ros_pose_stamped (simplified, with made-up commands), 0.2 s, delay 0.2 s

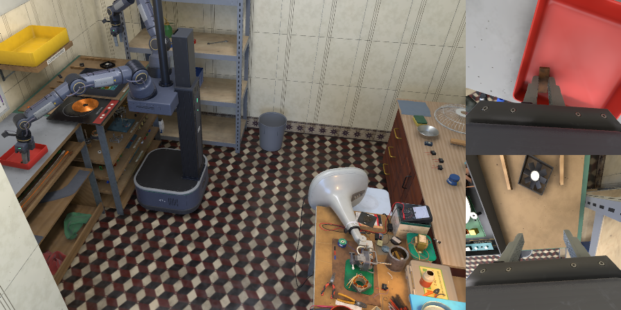R 455 -426 197, 0 2 -100, 1 -100 -2, 72. L 493 722 25, 13 16 -98, 18 -97 -14, 17. Base. Camera -837 2081 1316, 14 -77 -62, -98 -19 1
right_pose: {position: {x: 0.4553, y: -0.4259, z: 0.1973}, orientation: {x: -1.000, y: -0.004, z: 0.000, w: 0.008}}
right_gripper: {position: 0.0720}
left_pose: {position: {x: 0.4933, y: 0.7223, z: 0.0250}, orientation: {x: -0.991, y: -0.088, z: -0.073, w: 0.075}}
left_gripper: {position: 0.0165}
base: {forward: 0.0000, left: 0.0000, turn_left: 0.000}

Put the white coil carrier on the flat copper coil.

right_pose: {position: {x: 0.4554, y: -0.4257, z: 0.1975}, orientation: {x: -1.000, y: -0.004, z: 0.001, w: 0.008}}
left_pose: {position: {x: 0.4934, y: 0.7218, z: 0.0301}, orientation: {x: -0.991, y: -0.087, z: -0.074, w: 0.074}}
left_gripper: {position: 0.0295}
base: {forward: 0.0002, left: 0.0000, turn_left: 0.000}
